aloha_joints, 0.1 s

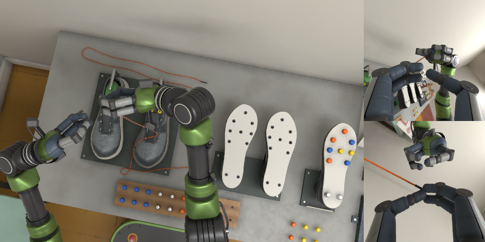R joints -17 43 84 46 -91 -89, 622 173 494, -26 97 -6, -57 -11 81, 0, tips 0 -5 129, 12 6 131, -12 4 130. L joints 23 6 113 122 -77 75, 578 195 464, 71 -71 3, -40 -37 84, 5, tips 0 11 129, 12 -10 131, -12 -11 130. Torso joints 674. Base. Camera 489 -66 1452, 13 4 -99, 19 -98 -1
[0.405, 0.112, 1.966, 2.124, -1.341, 1.304, 0.04, 0.000, 0.011, 0.129, 0.012, -0.010, 0.131, -0.012, -0.011, 0.130, -0.296, 0.755, 1.464, 0.807, -1.589, -1.555, 0.00, 0.000, -0.005, 0.129, 0.012, 0.006, 0.131, -0.012, 0.004, 0.130, 0.674, 0.000, 0.000, 0.000]

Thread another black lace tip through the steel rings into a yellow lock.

[0.352, 0.134, 1.940, 2.109, -1.299, 1.277, 0.04, 0.000, 0.011, 0.129, 0.012, -0.010, 0.131, -0.012, -0.011, 0.130, -0.296, 0.752, 1.464, 0.807, -1.587, -1.556, 0.00, 0.000, -0.004, 0.128, 0.012, 0.003, 0.129, -0.012, 0.003, 0.130, 0.674, 0.000, 0.000, 0.000]
